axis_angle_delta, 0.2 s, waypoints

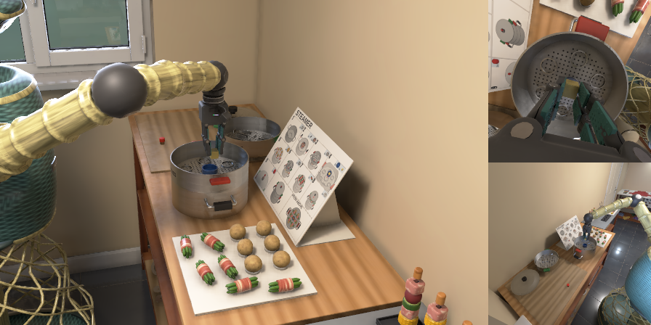R 690 -11 203, 0 0 -100, -98 -19 0, 24. Base. Camera 598 -1535 927, 11 88 -45, 99 -11 3

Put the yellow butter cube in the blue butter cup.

position: -0.9 2.3 -2.5; rotation: 0.77 0.40 -0.50 0.9; gripper: 2.2
base: 0.0 0.0 0.0
